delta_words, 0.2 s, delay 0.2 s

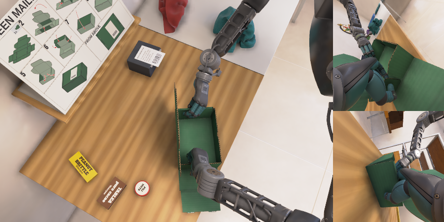R 46 1096 511, -62 72 -31, 22 -23 -95, 8, tips 18 46 122, 20 68 124, 4 68 124, -12 68 122. L 48 1104 292, -43 90 4, -19 -4 -98, 5, tips 22 -29 106, 19 -53 109, 6 -45 62, -10 -43 56. Base. Camera 1138, -4 91 42, 100 4 0

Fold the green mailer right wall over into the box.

R down 8 near 2 ccw 1 tipleft 1 close 8t502526485i500487497m500496498r500498500 L right 3 up 9 tipaway 0 open 26t494514500i497476498m500502512r500503510 B500500500
